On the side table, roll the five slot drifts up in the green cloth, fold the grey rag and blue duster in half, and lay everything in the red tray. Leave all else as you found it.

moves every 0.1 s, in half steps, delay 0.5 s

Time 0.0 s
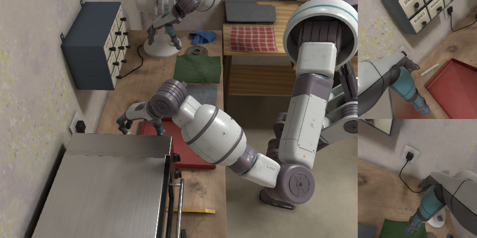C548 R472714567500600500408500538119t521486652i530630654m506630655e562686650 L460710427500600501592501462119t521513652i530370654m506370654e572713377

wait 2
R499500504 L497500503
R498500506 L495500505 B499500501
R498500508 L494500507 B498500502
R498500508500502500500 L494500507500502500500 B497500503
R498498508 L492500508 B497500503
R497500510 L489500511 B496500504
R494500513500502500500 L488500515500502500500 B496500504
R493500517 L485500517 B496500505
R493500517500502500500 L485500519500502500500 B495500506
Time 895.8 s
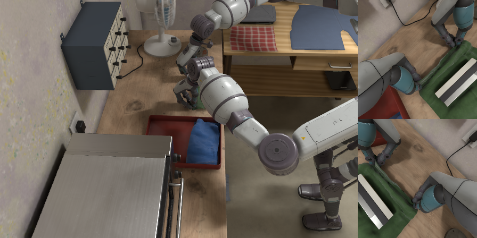C548 R504751553525597500405524478000t520549653i530562655m506559653e608680626 L501751506525597495589476462000t520453653i531439654m507440654e567705397

R502512501 L502512499
R502512501500500500500 L502512499
L502516499
hold
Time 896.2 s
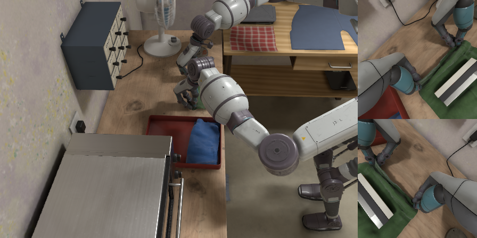C548 R504752553525597500405524478000t520549653i530562655m506559653e608681626 L502752506525597495589476462000t520453653i531439654m507440654e568705397

R502512501
hold
Li498514494
hold
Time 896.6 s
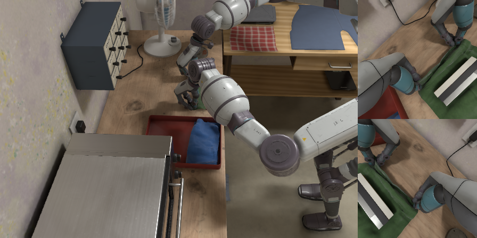C548 R504752553524597500405523478000t520549653i530562655m506559653e609681626 L502753506524597496589476461000t520453653i531439654m507440654e568706396

Rt504522492 L501514498t504478492m500506496
R498508501499502496500t503512495i500494497m500503500 L497506497499498498500t503487495i499504498m499497499
R493502504497504495500t502491499i500514501m499518501 L490496497501494496500t502508499i500482503m499483501
R484498504497502495500t501474500i501526501m499531502 L482492497501496496500t502525500i501467502m500470501
R479496501499500496500t502471501i501532500m500526501 L477492500499498496500t502528501i501470500
R478498498502500494500t500479500i499528499m500518500 L478496504497500495500t500520500i499476498m500484499
R478502498t500492500i499522498m501517500 L478500506t500507500i498481497m500489500
R481502501500500500500i499516499m500515500 L482498505500500500500i498485498m500491500
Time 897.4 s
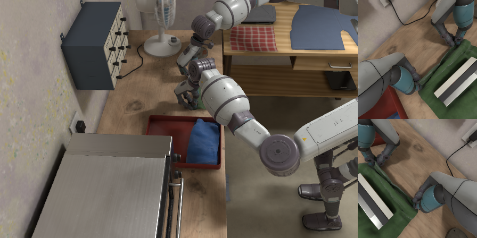C548 R504752553525597499405524479000t520549653i530563655m506561654e608681626 L502753506525597496589476462000t519453653i530438654m506438654e568706397

R488498499499500504500i499512500m500512500 L489494503503500505500m500495500
R499490498497500510500t500501500m500509501 L498486501505500512500m500497500
R505482497496500515500i500502501m500505501 L506480502506500516500i501505501m500501500
R515472498496500524500i501493501m500497501 L516474500507500521500i501508502
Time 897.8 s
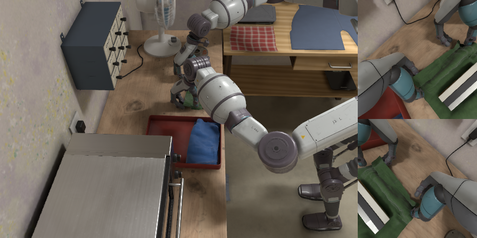C548 R500750554528596499406527480049t521521653i530592653m506589654e604681623 L498751506528596496589473464050t521479653i530408654m506410654e566704400

R524470496495500526500i501491501m500493500 L525470501508500523500i501508502
R531476494494500523500i501492501m500493500e548494538 L528476497509500521500e520506456
R534484491493502519500m500495500 L529486500507500519500
R543490487493502519500 L537492500509498519500
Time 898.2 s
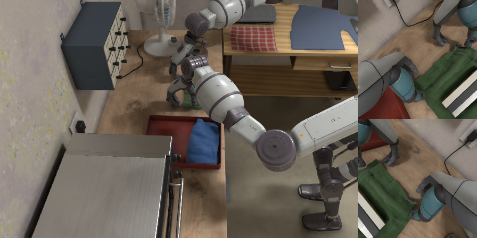C548 R498749554523597498405522479063t521520653i529605653m506603654e607681625 L496749507523597498590478463060t521479653i529396653m506403654e567704398

R554490484494504523500 L549490501510496523500
R562484484492504529500 L557488497511496528500
R566484485492502531500 L561486498513498528500
R567492489494502529500 L563492498511496528500e539530463
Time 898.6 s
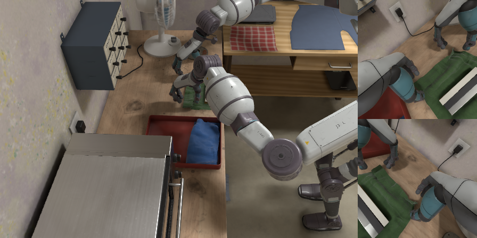C548 R501744553508600495402506479056t521521653i530597654m506598654e615680631 L499744507509600503593493463055t521479653i530404655m506405654e570705391

R563496490496504530500 L561498496507496529500
R562500492496504530500e568514523 L561502496505496528500
R564502495498504531500e567514520 L561504496507496529500
R563504496498504531500 L563506496506496531500
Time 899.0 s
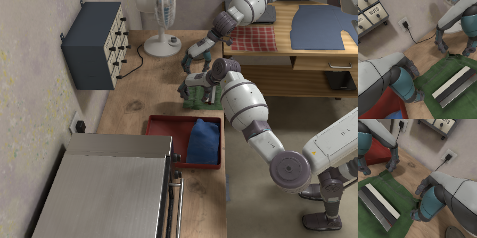C548 R513740549487599490403485482054t521521653i530596655m506595654e632682640 L509741507489599512593515465055t521479653i530405655m506405654e578712380

R563510496498504531500 L564510495504496530500
R565516497498504529500 L564516493504496530500e552544485
R563522496500506529500 L562522494505496528500e553544488
R555522496499504527500 L555524494503496526500e550542491
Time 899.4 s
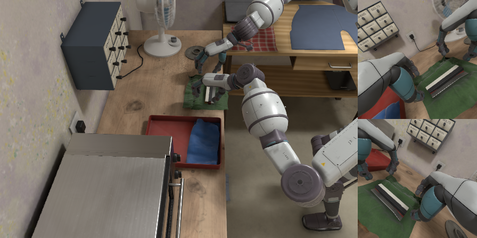C548 R525739547465593488408464486054t521521653i530596655m506595654e647685645 L522739506468593518588536470055t521479653i530405655m506405654e587720374

R546522498500504523500 L547522496502496521500e545536496
R535518499500504516500 L534518497502496517500e534526497
R523514500499502512500 L523514498503498513500e523518498
R511510499500500506500 L513510499
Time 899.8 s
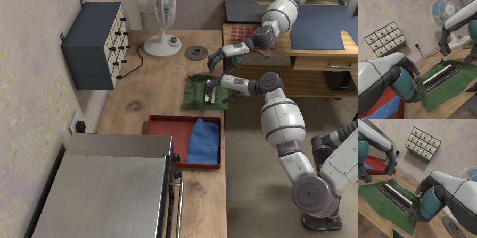C548 R538740546446583488418445489054t521521653i530596655m506595654e660690647 L534741505448583521579556474055t521479653i530405655m506405654e598729371

R504504501
hold
R499502502
R500504500i500498500m500499500 L501502498t500499500i500502500m500501500
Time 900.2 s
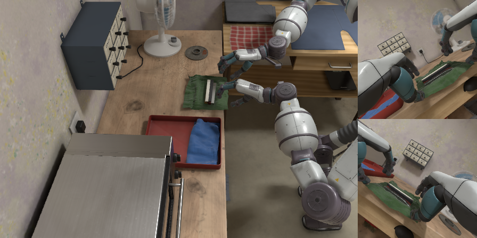C548 R547743546433574489427432491054t521521653i530596655m506595654e666693647 L543743504436574521570568478055t521479653i530405655m506405654e605735369

R505518504500502508500t500504500i500495500m500495500 L505514495500498508500t500496500i500505500m500505500
R512534508500504516500 L510528492502496515500
R513542506499504520500t500501500i500499500m499500500 L512540495505496520500t500499500i500501500m500501500
R510540501499502520500t501507499i500495499m500498499 L507540496505498520500t500492499i500505499m500502500
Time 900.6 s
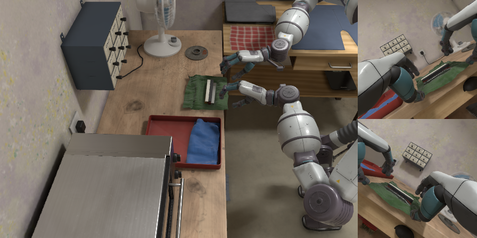C548 R548744546432573490428431491054t521521653i530596655m506595654e667693647 L544744504435572522569569478055t521479653i530405655m506405654e606736369

R504540499500500516500t500502500i500499500m500499500e501530488 L505540497504500516500t500498500i500501500m500501500e522512496
R500538500499500510500t500505500i500496500m500497500 L499538498503500511500t500495499i500505499m500503499
R494530500498500506500t500498500i500501500m500500501 L492532500t500502500i500498500m500500501
R487524501 L487522501m500499500
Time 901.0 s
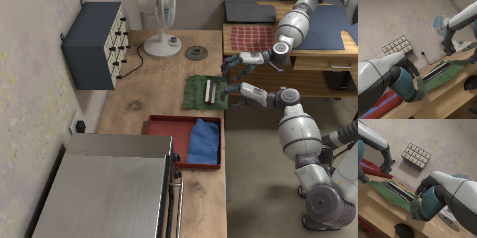C548 R549748547427567491433426492046t521524653i530591655m506591654e669698645 L545748503430568522565574480047t522476653i530409655m506409654e611739369

R481514503m500501500 L481512501
R477508502 L477508502
R477502502 L475502501
R479498502 L477498502e485492502
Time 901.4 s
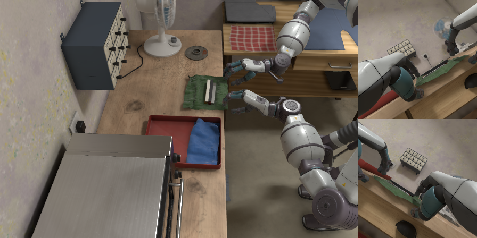C548 R549756547420559491441419493040t522528653i530588654m506590654e669704643 L545756502423559523557581483040t522472653i530412654m506411654e615742369

R483492502 L485492502
R489486501 L491488502
R494480500501500498500 L496482501
R498478501501500496500 L496478499499500498500
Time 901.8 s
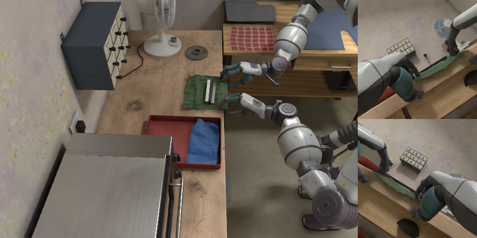C548 R546758547420559490442419493044t522526653i530590654m506590654e668706642 L542758503423559523557581483044t521474653i530410654m506409654e614742369

R496478501502500494500 L496478499498500493500
R496480499502500492500 L496480501498500491500
R496484499500500492500 L496484501498500493500
R498488499500500494500 L499488502499500496500
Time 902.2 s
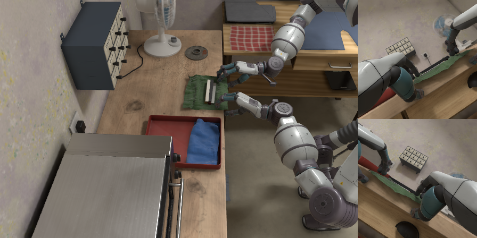C548 R542757548420559490441419493044t522526653i530590654m506590654e666706642 L538756503423559523557581483045t521474653i530410654m506409654e612740370

hold
R500498500 L500498500501500498500
hold
hold
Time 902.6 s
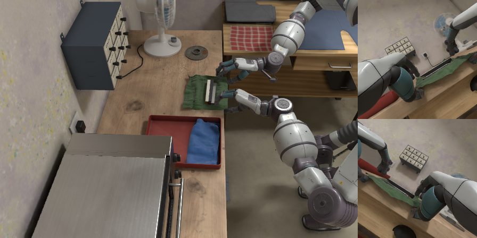C548 R541752548423563491438422493044t522526653i530590654m506590654e665703643 L537752503426563522560578482045t521474653i530410654m506409654e610739370

Rt500501500m500499500 Lt500499500m500501500
R502498501t500504500i500496500m500495500 L502500501499502502500t500496500i500504500m500504500
R504500501 L504502501e495494496
R504500501t500504500m500495500 L504502501t500496500i500504500m500504500e494494498
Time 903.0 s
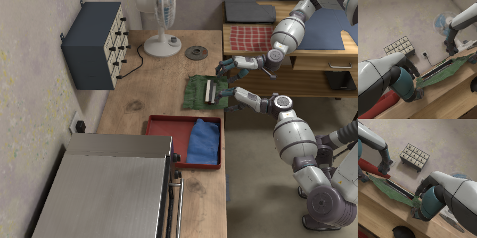C548 R541751547424564491436423493044t522526653i530590654m506590654e665702643 L537751503427564522562576482045t521474653i530410654m506409654e609738370

R504502501t500503500i500496500m500495500 L502502501t500497500i500504500m500504500e498498499
Rt500503500m500495500 L502502499t500497500m500504500e502502501
R504502501t500503500i500496500m500495500 L504502499t500497500i500504500m500504500e502502499
R504500501t500503500i500496500m500495500 Lt500497500i500504500m500504500e502500501
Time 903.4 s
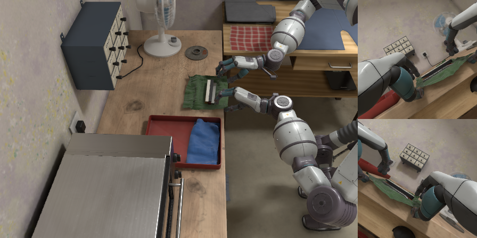C548 R541751548424564491436423493038t522528653i530587654m506587654e665702643 L538751503426564523561577481039t522471653i530412654m506412654e609738369

R504502501t500503500m500495500 L502500501t500497500i500504500m500504500
Rt499503500i500496500m500495500 L504502501t500497500i500504500m500504500
R502504499t499504500i500496500m500495500 L504504499t499497500i500504500m500504500
R504504499t500504500i500496500m500495500 L504504499t499496500i500504500m500504500
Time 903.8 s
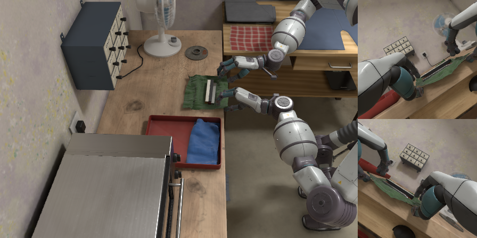C548 R542751548424564491436423493029t522532653i530583654m506581654e666702643 L538752503427564523561577481031t522468653i530417654m506417654e609738369

R506504500t500504500i500496500m500495500 L502504499t500496500i500504500m500504500
R504504501t500504500i500496500m500495500 L504504499t500496500i500504500m500504500
R504504501t500504500i500496500m500495500 L504506499t500496500i500504500m500504500
R504506501t500504500i500496500m500495500 L504506499t500496500i500504500m500504500
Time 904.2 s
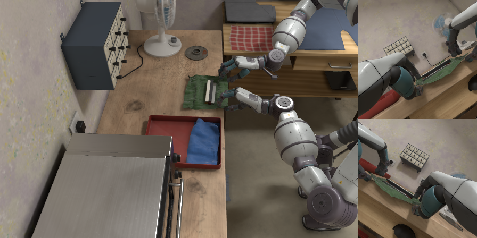C548 R543752548424564491436423493020t521536653i530578654m506574655e666702643 L539752503427564523561577481022t522464653i530422654m506422654e609738369

Rt500504500i500496500m500495500 L502504499t500496500i500504500m500505500
Rt500504500i500496500m500495500 Lt500496500i500504500m500505500
Rt500504500i500496500m500495500 Lt500496500i500504500m500505500
Rt500504500i500495500 Lt500496500i500505500m500505500
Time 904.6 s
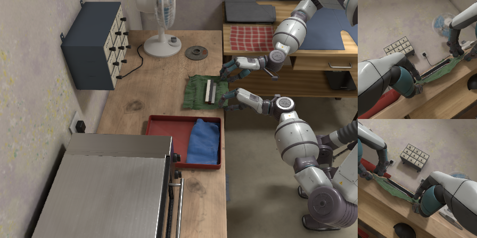C548 R544753548424564491436423493009t521540653i530573654m506568655e667702643 L540753503426564523561577481013t521460653i530427654m506427654e610739369

Rt500504500i500495500 Lt500496500i500505500m500505500
Rt500504500i500495500 Lt500496500i500505500m500505500
Rt500505500i500495499 Lt500495500i500505499
Rt500506500 Lt500494500
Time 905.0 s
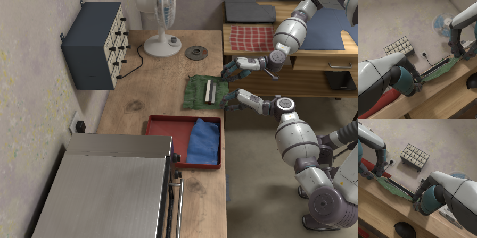C548 R544753548424564491436423493001t522545653i530569654m506563655e667702643 L540753503426564523561577481004t522455653i530431655m506432654e611739369

Rt500503499 Lt500497499i500503499
Rt501510496i499491497m500497498 Lt501490496i499509497m500504498
Rt502518494i498486495m501494497 L498500499499500498500t501487496i499510497
R504498501501498496500t503524491i498483493m501493496 L501496498499500496500t501487496
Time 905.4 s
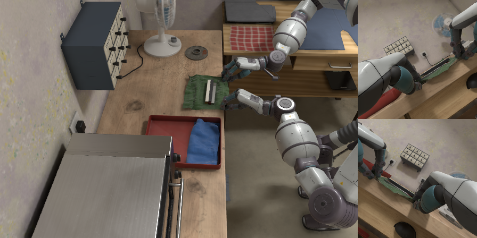C548 R544753548424564491436423493000t522547654i530565655m506561655e667702643 L540753503426564523561577481000t522453654i530435655m506438655e611739369

R506492500502498492500t503524491 L501490498498500491500
R502488501501498490500 L499486498499500489500i500509497
R496486501501498490500 L494484500499502489500t502486495
R491484504499498487500 L489484501499502487500t502485495i499510496m501504498
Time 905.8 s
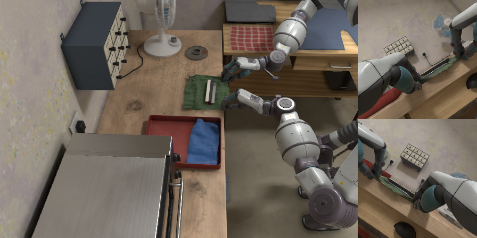C548 R544753548424564491436423493000t521548654i530564655m506560655e667702643 L540753503427564522561576481000t521453654i530437655m506440654e610739369

R489482503498498485500 L487480501500502485500t502484495i499510496
R485480502498496483500e483468510 L485478500498504483500e470474496
R483482502499496479500 L484480500498504479500t502483495i499512496m500505498e464466496
R481482503499498473500 L479482501497504474500t502481493i499513495
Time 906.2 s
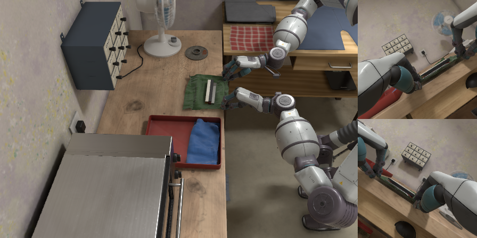C548 R545751548428569490432428491000t520548654i528564655m506560655e667698645 L540751503432569522566572480000t521453654i530437655m505440654e609737368

R478484504498498470500 L477482502498504470500t502479492i499515494m501506497
R478486504498496468500 L477482502496502470500t503477491i499516493m501507496
R476488504500496469500 L477484502496502470500t503476491i498516493
R476488504500498471500 L475488501498502470500e459460507
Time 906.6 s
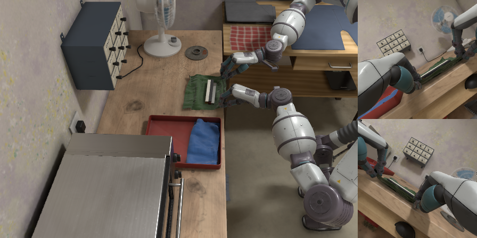C548 R542748548438577488423437490000t520549654i528564655m506560655e664693647 L537747503441578523574563477000t521452654i530437655m506440654e603732368

R477490502498498470500 L471492500498502470500
R477494502498498470500 L471492498498502470500
R477496502499500473500 L475494499497502472500
R487498501498500483500 L485494500498500483500
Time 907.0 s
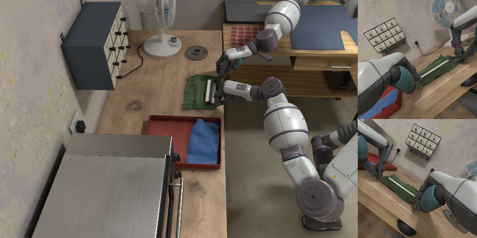C548 R538746549456589486412455489000t520549653i528564655m506561655e658686647 L533744504459589521585545474000t521451654i531437655m506440654e595725370

R496498501500500494500
hold
L501500498
hold
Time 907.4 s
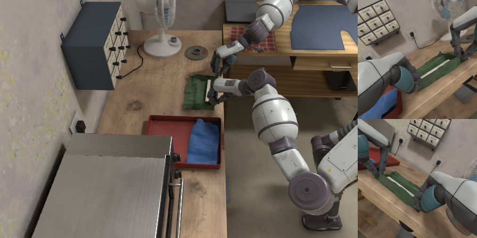C548 R534745549475596484404473488000t520549653i528564655m506561655e649683646 L529744504479596520592526472000t521451654i530436655m505440654e587718372

L498502499
R498500501501500496500 L498500499499500498500
R493500504499500487500 L492500500499502487500
R484500504498500479500 L484502500498502479500
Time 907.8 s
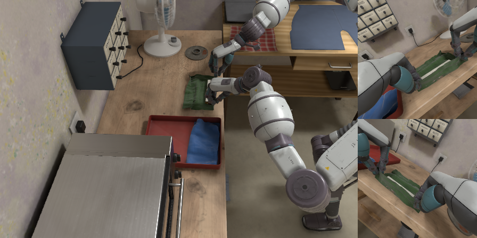C548 R534744549478596484404476488000t520549653i528564655m506561655e648682646 L528743504482596520593524472000t521451654i530436655m505440654e587717372

R481502503498500470500e459484491 L477504500497502472500
R477504502499500466500e445484483 L475504499496500468500
R477502502503500466500 L475502501493500465500
R477504502504500462500 L475502501491500464500e461468537
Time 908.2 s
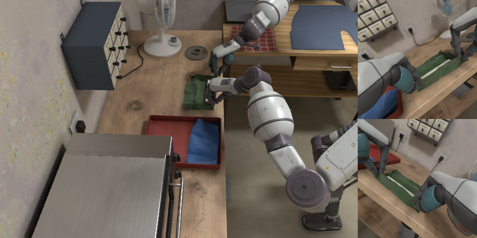C548 R533744549482597484403480488000t520549653i528564655m506561655e647682646 L528743504485597519594520471000t521451653i530436655m505440654e586717373

R481504503506500462500 L479502502489500464500
R483506502506500464500 L481504501489500464500
R487508501505500466500 L485506502490500468500
R490506499505500472500 L487506501492500475500
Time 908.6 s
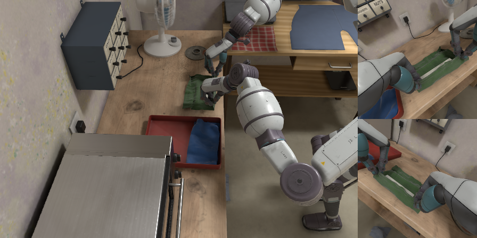C548 R530745549504598483401502488000t520550653i528565655m506561655e637679643 L524745504507599516595498470000t521451653i530436655m505440654e580713377

R496504501504500485500 L494504498495500486500
hold
L501498498
L501498498500500500500
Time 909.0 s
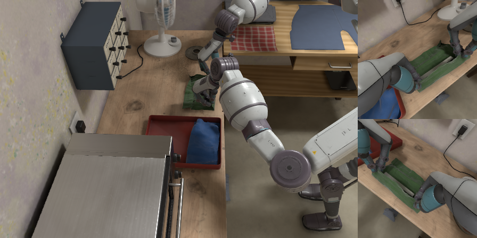C548 R528746550529595486405528488000t520550653i528565655m506561655e624679637 L521746505531595508592472471000t521451653i530436655m505440654e573708386

hold
hold
hold
R498500501499500502500t503518493i501486494m500496496 L496502499t503481493i499513495m501504497
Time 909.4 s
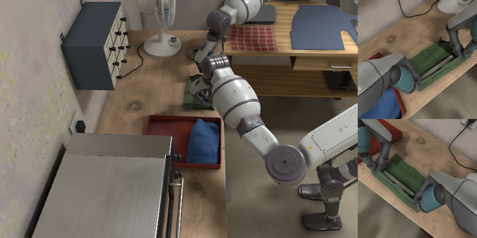C548 R527746549536592487407535489000t520550653i528565655m506561655e620679635 L521746505537593506590466472000t521451653i530436655m505440654e572707388

Rt502504497i502499498m500506499 L496502499500498500500t502496497i500499499m500493499
R498500501499500504500t501489500i501511499m500514500 Lt501510500i500486501m500483500
R500500500499500504500t500484501i500513499m500514500 L499500498501500502500t501515500i500483501m500486500
R500498500498500506500t500483502i500516500m500515501 L500500500502500507500t500516501i499482500m500485501
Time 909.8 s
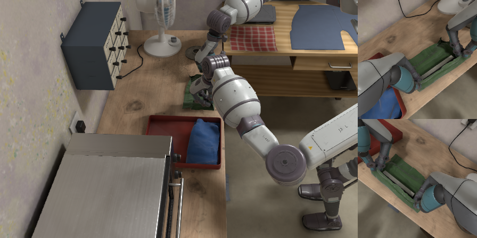C548 R527747549536592487407535489000t520550653i528565655m506561655e620679635 L521746505537593506590466472000t521451653i530436655m505440654e572707388

R501498498499500510500t500492500i500508500 L500500500502500509500t500508500i500492498m500492500
R499500498499500512500t500498500m500505500 L499500502503500511500i500496498
R498502499498500514500m500501500 L498500501505500514500i500501500m500499500
R496502499498500516500 L496502501504500516500
